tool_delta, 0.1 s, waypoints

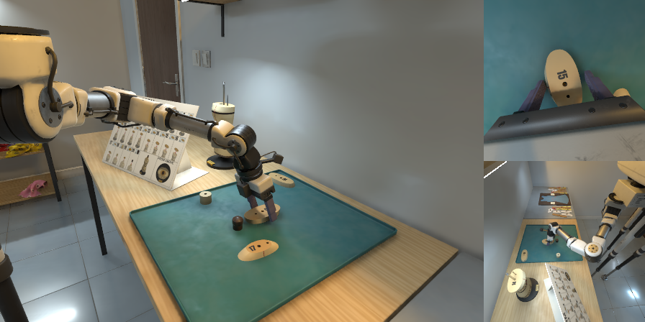R 67 423 676, 30 95 7, 55 -11 -83, 76. Base. Camera 447, 1 37 93, 100 -2 0

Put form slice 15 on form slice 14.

R497504503511552507500 B500500499
